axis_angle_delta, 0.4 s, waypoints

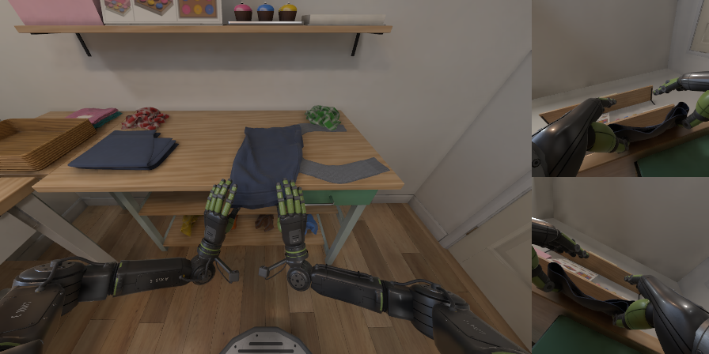R 472 -39 848, 96 24 12, -12 -2 99, 74, tips 15 40 123, 24 125 114, 4 132 119, -15 127 112, -33 114 95. L 465 85 849, 87 -48 12, 11 -5 -99, 79, tips 15 -35 125, 24 -125 114, 4 -132 118, -15 -128 113, -33 -115 95. Base. Head 0 41. Camera 105 0 1263, 75 0 -66, 0 -100 0

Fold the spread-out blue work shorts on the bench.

right position: -0.3 0.0 1.5; rotation: -0.23 0.97 -0.01 6.3; gripper: 7.3; thumb: 0.0 0.0 0.0; index: 0.0 0.2 -0.1; middle: 0.0 0.0 0.0; ring: 0.0 0.0 0.0; little: -0.1 0.2 -0.2
left position: -0.2 0.0 1.4; rotation: 0.49 0.87 0.01 6.5; gripper: 7.8; thumb: 0.0 0.0 0.0; index: 0.0 -0.1 -0.1; middle: 0.1 0.0 0.0; ring: 0.0 0.0 0.0
base: 0.0 0.0 0.0
